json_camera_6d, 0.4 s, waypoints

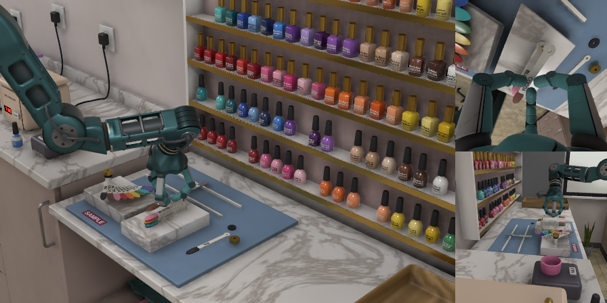R -144 124 1650, 1 90 43, 70 30 -65, 13, tips 0 -16 137, 12 7 137, -13 7 136. Base. Camera 1709, -1 -91 -43
{"arm": {"position": [-0.144, 0.124, 1.650], "rotation": [0.717, -0.303, 0.628, 0.697, 0.303, -0.649], "gripper": 0.013, "thumb": [0.000, -0.016, 0.137], "index": [0.012, 0.007, 0.137], "middle": [-0.013, 0.007, 0.136]}, "base": [0.000, 0.000, 0.000]}

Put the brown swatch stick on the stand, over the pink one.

{"arm": {"position": [-0.149, 0.131, 1.653], "rotation": [0.716, -0.303, 0.628, 0.698, 0.303, -0.649], "gripper": 0.011, "thumb": [0.000, -0.014, 0.136], "index": [0.011, 0.006, 0.136], "middle": [-0.012, 0.007, 0.136]}, "base": [0.000, 0.000, 0.000]}
